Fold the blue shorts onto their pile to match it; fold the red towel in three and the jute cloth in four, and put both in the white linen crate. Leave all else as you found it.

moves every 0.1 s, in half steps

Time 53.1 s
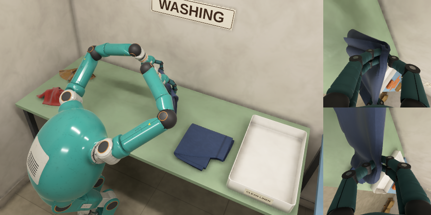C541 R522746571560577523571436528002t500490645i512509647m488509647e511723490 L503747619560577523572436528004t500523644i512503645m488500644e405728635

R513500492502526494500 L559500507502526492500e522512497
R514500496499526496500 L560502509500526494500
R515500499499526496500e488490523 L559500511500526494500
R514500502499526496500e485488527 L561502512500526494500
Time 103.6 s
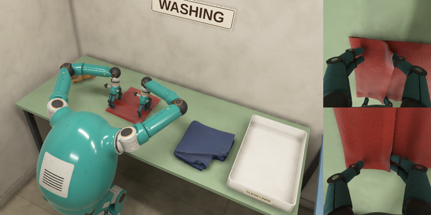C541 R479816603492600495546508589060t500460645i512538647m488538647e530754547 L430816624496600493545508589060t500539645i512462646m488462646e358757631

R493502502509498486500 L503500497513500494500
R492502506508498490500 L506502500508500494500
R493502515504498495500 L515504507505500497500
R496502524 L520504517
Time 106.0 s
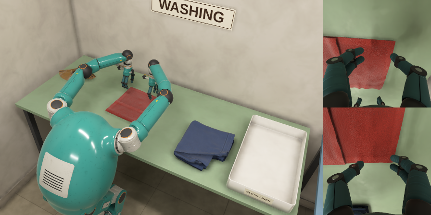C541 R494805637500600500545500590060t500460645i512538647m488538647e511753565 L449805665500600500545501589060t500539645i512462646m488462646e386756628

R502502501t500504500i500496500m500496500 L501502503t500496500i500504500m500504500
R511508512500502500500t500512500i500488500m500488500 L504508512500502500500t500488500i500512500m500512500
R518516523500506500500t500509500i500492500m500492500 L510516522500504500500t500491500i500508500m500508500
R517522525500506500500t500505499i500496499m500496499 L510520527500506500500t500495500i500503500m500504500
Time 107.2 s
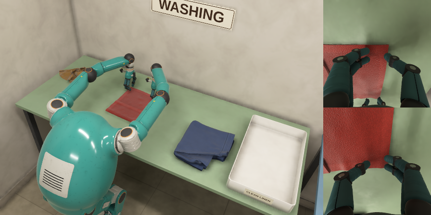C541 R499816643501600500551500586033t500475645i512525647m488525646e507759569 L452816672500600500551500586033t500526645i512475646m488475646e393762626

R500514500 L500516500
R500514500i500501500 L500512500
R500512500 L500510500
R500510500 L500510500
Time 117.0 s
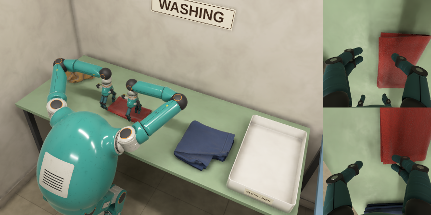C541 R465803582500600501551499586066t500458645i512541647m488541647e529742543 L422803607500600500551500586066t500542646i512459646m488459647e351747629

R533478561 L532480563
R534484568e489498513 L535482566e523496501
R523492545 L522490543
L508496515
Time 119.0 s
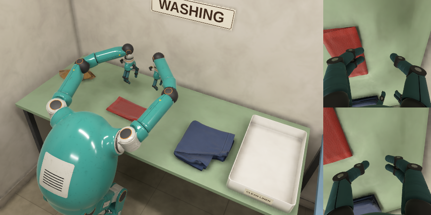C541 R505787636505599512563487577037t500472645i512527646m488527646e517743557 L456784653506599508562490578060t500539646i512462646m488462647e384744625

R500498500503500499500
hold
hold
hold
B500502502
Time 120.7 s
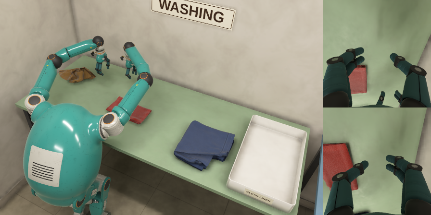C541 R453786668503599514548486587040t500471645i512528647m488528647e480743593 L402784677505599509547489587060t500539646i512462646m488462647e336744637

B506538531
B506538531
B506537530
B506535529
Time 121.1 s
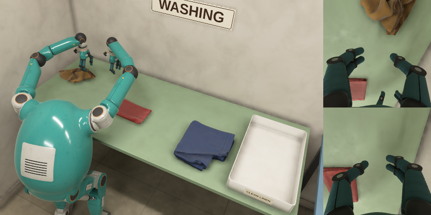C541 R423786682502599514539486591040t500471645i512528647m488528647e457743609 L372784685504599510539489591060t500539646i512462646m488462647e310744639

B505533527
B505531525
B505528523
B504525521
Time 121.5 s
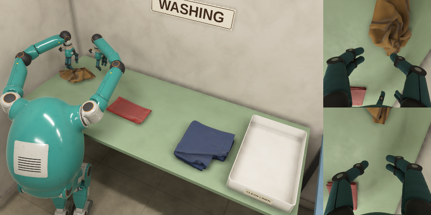C541 R398786691501599514532486594040t500471645i512528647m488528647e437743621 L346784690504599510532489594060t500539646i512462646m488462647e288744639

B503521518
B503518515
B503514512
B502510508
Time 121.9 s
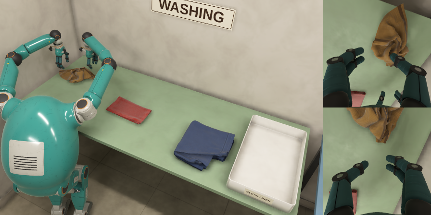C541 R382786695500599514528486595040t500471645i512528647m488528647e425743627 L331784692503599510527489596060t500539646i512462646m488462647e275744639

B501505504
hold
hold
hold
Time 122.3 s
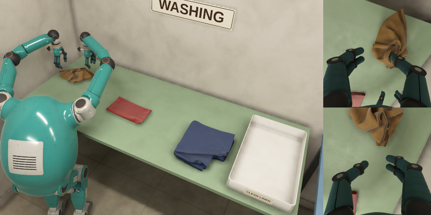C541 R380786696500599514527486595040t500471645i512528647m488528647e423743628 L329784692503599510527489596060t500539646i512462646m488462647e273744638

hold
hold
hold
hold
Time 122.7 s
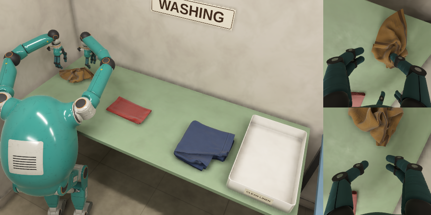C541 R380786696500599514527486595040t500471645i512528647m488528647e423743628 L329784693503599510526489596060t500539646i512462646m488462647e273744638

R502542513494500498500
R505582525489502496500
R505592529485502495500
R505580525485502493500
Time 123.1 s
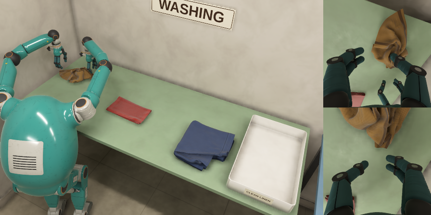C541 R381802700503600505528494596040t500471645i512528647m488528647e417750632 L329784693503599510526489596060t500539646i512462646m488462647e273744639

R500568519485502493500
R498556514487500496500
R498544508492500498500
R496534505
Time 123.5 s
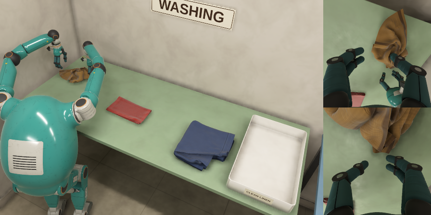C541 R381814702506600497528501596040t500471645i512528647m488528647e406758635 L329784693503599510526489596060t500539646i512462646m488462647e273744639

R495528503
R495522503
R497520501
R500518500
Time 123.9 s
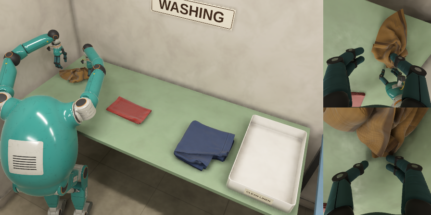C541 R380819703506600497528501596040t500471645i512528647m488528647e406761636 L329784693503599510526489596060t500539646i512462646m488462647e273744639

R500514500
R500510500
R500508500
R501504498
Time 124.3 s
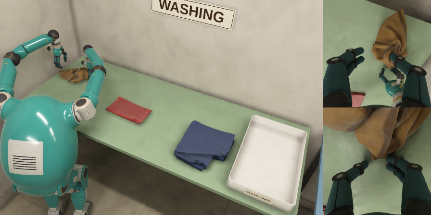C541 R380820703506600498528500596040t500471645i512528647m488528647e406762636 L329784692503599510526489596060t500539646i512462646m488462647e273744639

R506504494e513492498
R516504489
R527504482
R533502477
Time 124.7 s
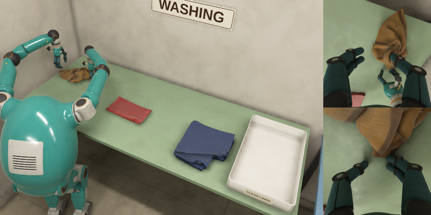C541 R384820700506600498528500596040t500471645i512528646m488528647e412761635 L328784693503599510526489596060t500539646i512462646m488462647e273744638

R538502473
R542504469
R544504468
R544502468
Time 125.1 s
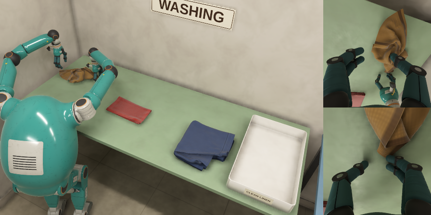C541 R393820694506600498528500596040t500471645i512528646m488528647e426759631 L329784692503599510526489596060t500539646i512462646m488462647e273744638

R541502471
R538504475
R533504477i500501500
R525502481e523492487 Le500500500
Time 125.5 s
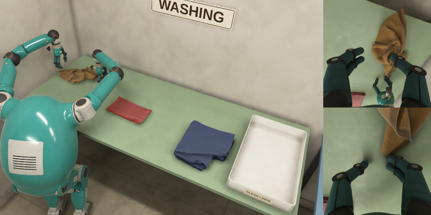C541 R400820688506600498528500596040t500471645i512528646m488528647e436759627 L329784692503599510526489596060t500539646i512462646m488462647e273744638

R516502489
Ri500501501
R503494499
R503484497
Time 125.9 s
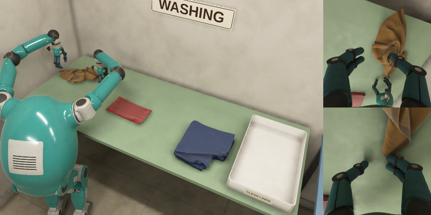C541 R402820687506600498528500596040t500471645i512529647m488528647e438758625 L329784693503599510526489596060t500539646i512462646m488462647e273744639

R504466493
R503448490i500499500
R502430488
R504424487
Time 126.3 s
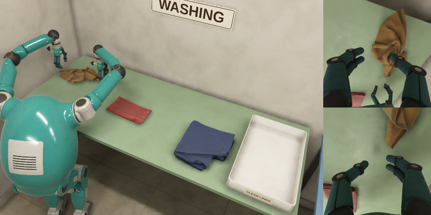C541 R403807685506600498528500596040t500471645i512528647m488528647e439753624 L329784693503599510526489596060t500539646i512462646m488462647e273744639

R503450490
R501484496
hold
hold
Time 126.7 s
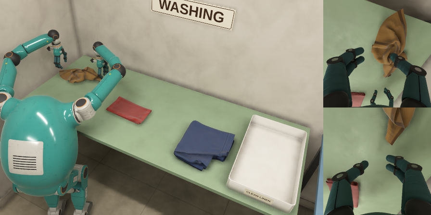C541 R403803684506600498528500596040t500471645i512528647m488528647e440750623 L329784693503599510526489596060t500539646i512462646m488462647e273744639

R495502515500486500500t500504500i500495499m500496500
R492502531499470502500m500495500e471498518
R490504537499464504500t500500501i500499500m500499500
R491504535501464504500t500504499i500496499m500497499
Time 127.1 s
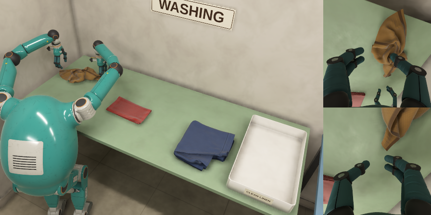C541 R401804690505600498508502600034t500474646i512525646m488525647e435751625 L328784693503599510526489596060t500539646i512462646m488462647e273744638

R492508531501464503500t500502500i500498500m500498500
R493508529501464503500t500506498i500496499m500496499
R491512527501466504500t500509497i500493498m500492498
R492512525501466504500t500499500i500500501m500500501
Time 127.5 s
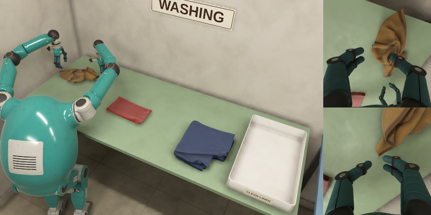C541 R399806696502600499481501598022t500481643i512520645m488520645e429753629 L329784693503599510526489596060t500539646i512462646m488462647e273744639

R493512521501464503500i500502501m500502501
R492514518501466503500t500495502
R492516516501472503500
R493520515499480502500
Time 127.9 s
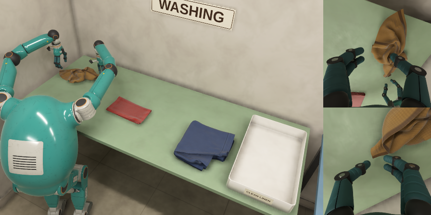C541 R398809700500600500459500591030t500476645i512523646m488523647e425756631 L329784693503599510526489596060t500539646i512462646m488462647e273744639

R494526511499488502500
R492532510
R493534508
R494532504
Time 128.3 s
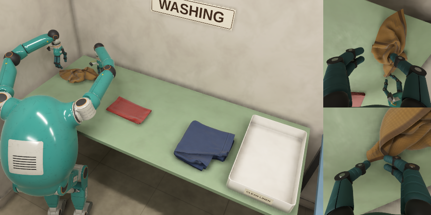C541 R396816702500600499455500590030t500476645i512523647m488523647e422760632 L329784693503599510526489596060t500539646i512462646m488462647e273744639

R497526503
R499520502
R502514501
R500512500
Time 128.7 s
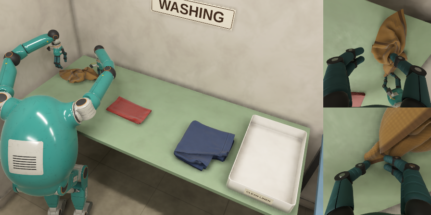C541 R396820702500600500456500590030t500476645i512523646m488523647e422763633 L329784693503599510526489596060t500539646i512462646m488462647e273744639

R500508500e500496500
R500506500
hold
hold
Rt500504500i500498501m500496500
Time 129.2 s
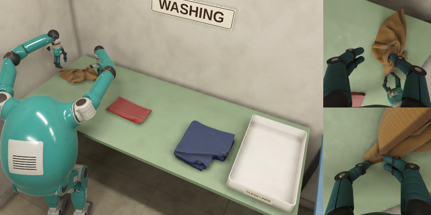C541 R396820703499600500456500590029t500476645i512522646m488523647e422762632 L329784693503599510526489596060t500539646i512462646m488462647e273744639

Ri500497501m500495500
Rt500504500i500496501m500495500
Rt500504500i500496500m500495500
Rt500504500i500495500m500495500
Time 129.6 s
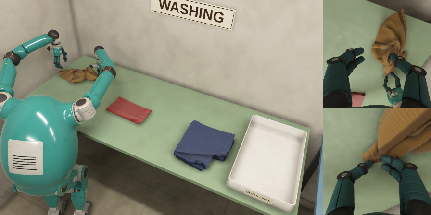C541 R396820703499600500456499590019t500481645i512518646m488517647e422762632 L329784693503599510526489596060t500539646i512462646m488462647e273744639

Rt500504500m500495500
Rt500504500i500496500m500495500
Rt500504500i500496501m500495500
Rt500504500m500495500
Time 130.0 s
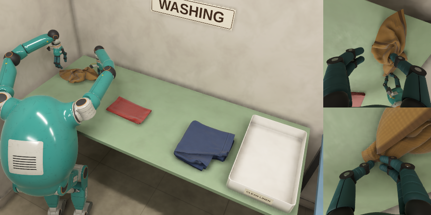C541 R396820703499600500456499590010t500486645i512513646m488512647e422762632 L329784693503599510526489596060t500539646i512462646m488462647e273744639

Rt500504500i500496501m500495500
Rt500504500i500496500m500495500
Rt500504500i500495500m500495500
Rt500504500i500496500m500494500
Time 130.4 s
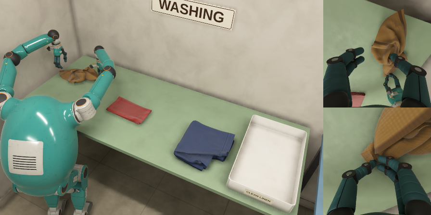C541 R396820703499600500456499590000t500490645i512509646m488506647e422762632 L329784693503599510526489596060t500539646i512462646m488462647e273744639

Rt500505500i500496500m500494499
Rt500505500i500496501m500494500
Rt500505500
Rt500506500i500495500m500497500
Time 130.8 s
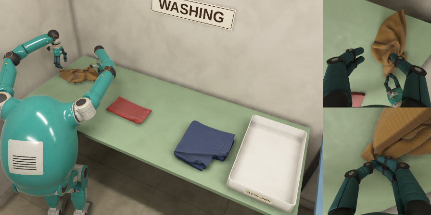C541 R396820703499600500456499590000t500493647i512507647m488502648e422762632 L329784692503599510526489596060t500539646i512462646m488462647e273744639

Rt500504499i500498499m500497499
Rt500507496i500494497m500494497
Rt500511495i500491497m500492496
Ri500491497
hold
hold
Rt500510495
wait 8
Rt500514493i500488495m500490495
R501506498t500517491i500486494m500488494
R501504498m500487494
R501500498m500488494
R501496498i500486494
R501492498
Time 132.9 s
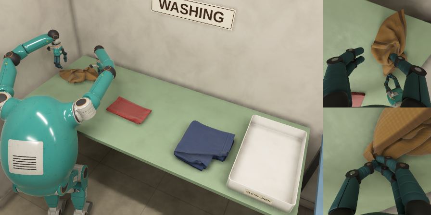C541 R396820702500600500456500590000t500495646i512506647m488500647e422762632 L329784693503599510526489596060t500539646i512462646m488462647e273744639

R500484500
R498476499
R494470498
R494464498
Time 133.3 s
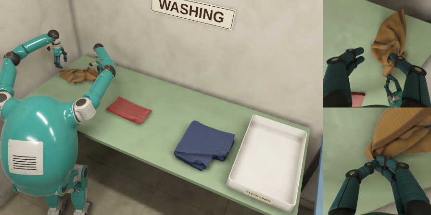C541 R396815702500600500456500590000t500495646i512506647m488500647e422759632 L329784693503599510526489596060t500539646i512462646m488462647e273744639

R494460498
R494460498
R496474499
hold
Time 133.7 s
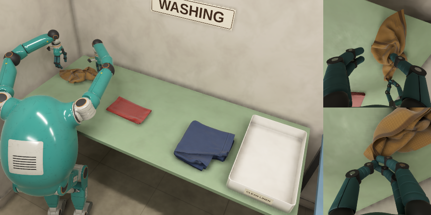C541 R394807702500600500456500590000t500495646i512506647m488500647e421756632 L329784693503599510526489596060t500539646i512462646m488462647e273744639

hold
hold
R500500500
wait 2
B499498500
B497493499
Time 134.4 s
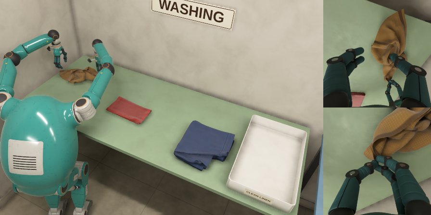C541 R395807702500600500456500590000t500495646i512506647m488500647e421756632 L329784692503599510526489596060t500539646i512462646m488462647e273744638

B494485499
B491478499
B488473498
B486470497
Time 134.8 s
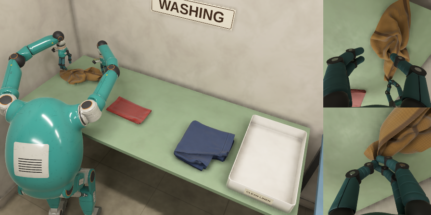C541 R406807696500600500456500590000t500495646i512506647m488500647e429756628 L340784688503599510527489596060t500539646i512462646m488462647e282744635

B485468497
B485467498
B486468498
B488471498
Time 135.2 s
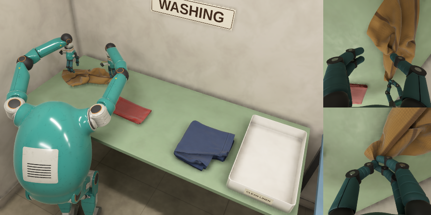C541 R421807689500600500457500590000t500495646i512506647m488500647e444756620 L355784680503599510528489595060t500539646i512462646m488462647e297744628

B490476498
B492481499
B494488499
B497495499
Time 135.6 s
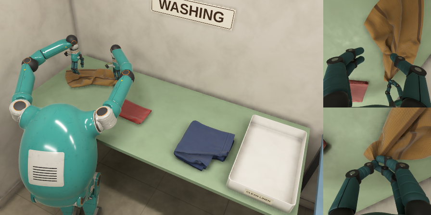C541 R429807684499600500457500590000t500495646i512506647m488500647e453756615 L363784676503599510528489595060t500539646i512462646m488462647e306744624

hold
hold
hold
hold
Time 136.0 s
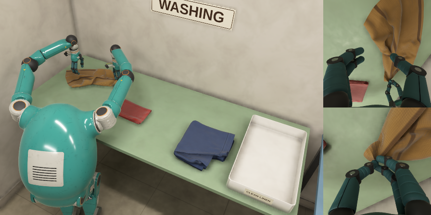C541 R428807685500600500457500590000t500495646i512506647m488500647e453756615 L362784677503599510528489595060t500539646i512462646m488462647e306744623

hold
hold
R488474498506502500500 L476496490504514499500t500497500i500503500m500503500
R475446498513504500500 L454490479511528499500i500502500m500502500
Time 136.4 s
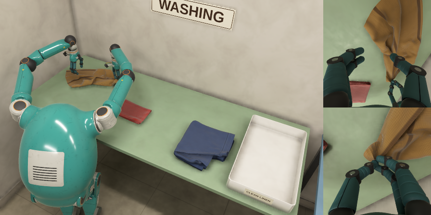C541 R427804685500600503458497591000t500495646i512506647m488500647e454755614 L359783675504599512535487593058t500538646i512463647m488463647e303744623

R470432496517504499500 L444486473513534500500t500493499i500505500m500506500
R470436494517504499500 L447488474510536501500t500498500i500501500m500501500
R474436496516504501500 L454490479510534501500t500493499i500506499m500506499
R474436496515504501500 L459490478511534499500t500500501i500501500m500501500
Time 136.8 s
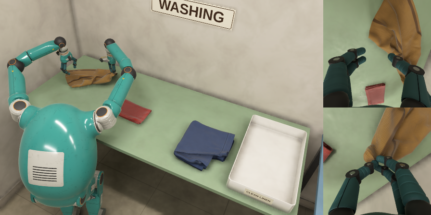C541 R420789684500599516461486591000t500495646i512506647m488500647e456748612 L348781670507598520558480579048t500533645i512467646m488467646e286744619

R473434493515506499500e500462487 L463488477511534499500i500501500
R471432493517506499500e501460485 L468488477511534499500t500502500
R473432491518506504500e505464485 L476488475515532501500
R473432491519508506500 L480490477519528500500
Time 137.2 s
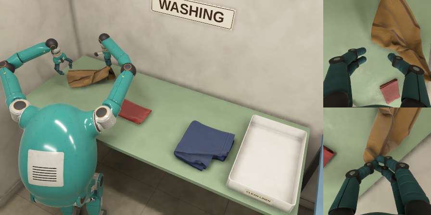C541 R414774683500596528466473590000t500495646i512506647m488500647e457740609 L342778665513595527575472560049t500534645i512467646m488467647e275744613

R472430489519508506500 L480488477521528499500
R469426486520508504500 L480488477521528499500
R469426486520508504500 L482488477521528499500
R471426486519508506500 L484488478521528499500
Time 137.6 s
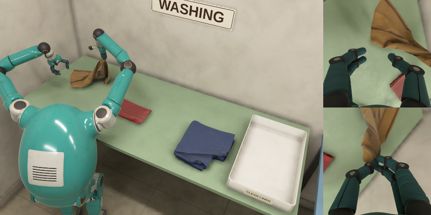C541 R408758680498591542472459587000t500495646i512506647m488500647e457733606 L338776660521589539586464537049t500534645i512467646m488467647e264745606

R471428486519510506500 L484488478521526499500
R471428484520510504500e489462482 L485488480521526501500
R471428484520508504500 L487488483521528499500
R475428486519508506500 L487490483521528499500
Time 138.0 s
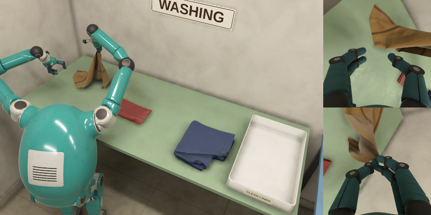C541 R402744677498584554479447582000t500495646i512506647m488500647e455726602 L336773656529583547590460515049t500534645i512467646m488467647e255747598

R477432486519508506500 L488490486521528499500
R479434487520508504500 L491492489521528501500
R479438487520506504500 L494492487523526501500
R481438487517504506500 L494492487524524504500
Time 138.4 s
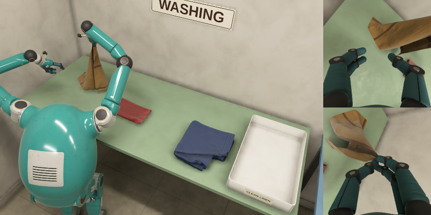C541 R397729675498575566486435574000t500495646i512506647m488500647e453721599 L334771653539575553591460490049t500534645i512467646m488467647e248748589

R485440489515504505500e489472484 L496492488526524504500
R485440489516504503500e485478489 L497492489526524504500
R483442488516504503500e484490497 L499492489526524504500
R485444489515504505500 L499494489526524504500
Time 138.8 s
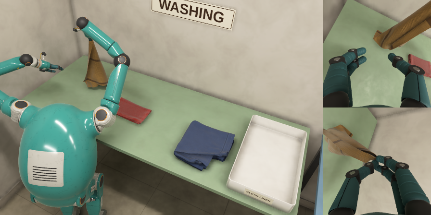C541 R393714672498566575491425566000t500495646i512506647m488500647e450716597 L334769651548564560588469463049t500534645i512467646m488467647e243748581

R487444489515504505500 L502494488526524504500
R487446489515502505500 L504494489526524504500
R487448489515502505500e484494499 L503494490526524504500
R489448490516504503500 L505494491526524504500
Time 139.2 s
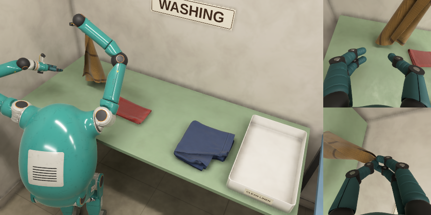C541 R391703670497558581495419558000t500495646i512506647m488500647e447714595 L335768648556556562581480445049t500534645i512467646m488467647e240748573

R490450491516504503500 L507494492527524502500
R493452489515504505500 L507496492524522504500
R496472492e492496499 L506498496514514502500
hold
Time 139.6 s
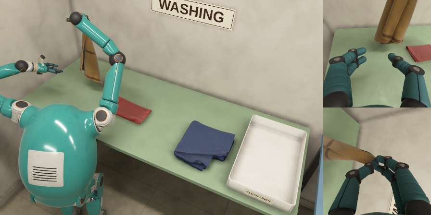C541 R389694668498550586499414550000t500495646i512506647m488500647e444712594 L337767647564547561572493431049t500534645i512467646m488467647e239747568

hold
L500500500500500500500
hold
hold
